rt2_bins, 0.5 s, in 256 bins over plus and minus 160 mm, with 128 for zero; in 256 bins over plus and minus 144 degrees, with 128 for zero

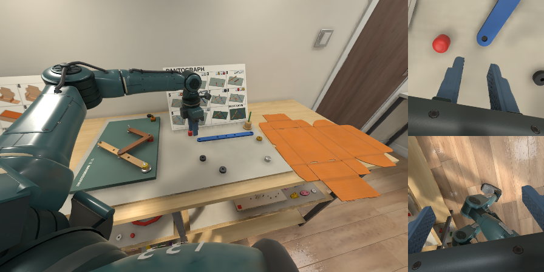R 248 -431 112, 0 0 -100, -84 -55 0, 110. L 528 268 74, 0 0 -100, -61 -80 0, 31. Base. Camera 108 34 426, 72 31 -63, 40 -92 0

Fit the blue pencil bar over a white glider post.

0 128 128 128 128 128 128 0 179 55 120 128 128 118 184 128 128 128
